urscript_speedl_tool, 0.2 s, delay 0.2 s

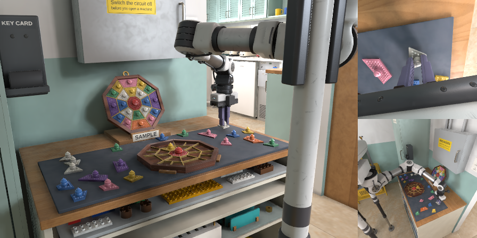R 178 321 1214, 0 100 0, 82 0 58, 15. Base. Camera 365, -1 24 97, 100 3 0

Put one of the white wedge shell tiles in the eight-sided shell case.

speedl(in_tool([-0.047, -0.169, -0.086, 0.04, -0.02, 0.26]), a=5)
rq_move(254)
set_base([0.000, 0.000, 0.00])
